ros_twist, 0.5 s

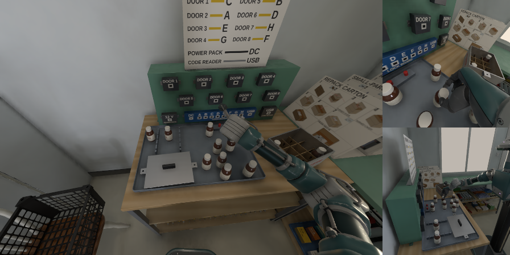R 559 -189 114, 33 15 -93, 41 -91 0, 12, tips 14 27 124, 18 63 126, 6 44 70, -10 40 62, -21 40 56. Base. Camera 136 -1 579, 72 3 -69, 4 -100 0

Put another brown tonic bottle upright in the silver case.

twist: {linear: {x: 0.014, y: -0.080, z: 0.168}, angular: {x: 0.00, y: -0.01, z: -0.44}}
gripper: {position: 0.000}
thumb: {thumb_x: 0.001, thumb_y: 0.000, thumb_z: -0.002}
index: {index_x: 0.000, index_y: 0.000, index_z: 0.000}
middle: {middle_x: 0.000, middle_y: 0.000, middle_z: -0.007}
ring: {ring_x: 0.000, ring_y: 0.002, ring_z: -0.007}
little: {little_x: -0.001, little_y: -0.001, little_z: -0.006}
cmd_vel: {linear: {x: 0.000, y: 0.000}, angular: {z: 0.000}}
